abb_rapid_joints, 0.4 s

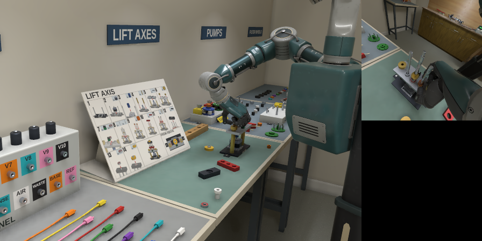R joints 109 7 -121 92 -65 102 38, 460 -45 108, 25 -24 -94, -72 -69 -2, 13, tips 17 27 106, 17 67 108, 7 43 74, -10 40 66, -21 39 59. Torso joints 694. Base. Camera -512 930 504, 78 -57 -27, -58 -81 5
MoveAbsJ [108.9,6.5,-121.2,92.3,-65.4,102.1,38.2], vmax, fine, tool0;
g_MoveTo 13.0;
Set_thumb [17.2,27.3,106.3];
Set_index [17.3,67.1,107.6];
Set_middle [6.6,43.5,74.1];
Set_ring [-9.9,40.4,65.7];
Set_little [-21.3,39.1,59.4];
Set_torso [694.0];
Set_base [0.0,0.0,0.0];

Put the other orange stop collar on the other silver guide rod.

MoveAbsJ [117.3,8.4,-117.6,93.1,-59.7,108.3,35.4], vmax, fine, tool0;
g_MoveTo 12.9;
Set_thumb [17.2,26.3,106.3];
Set_index [17.3,67.1,107.5];
Set_middle [6.6,43.5,74.2];
Set_ring [-9.9,40.4,65.8];
Set_little [-20.7,39.1,59.9];
Set_torso [693.2];
Set_base [0.0,0.1,0.0];
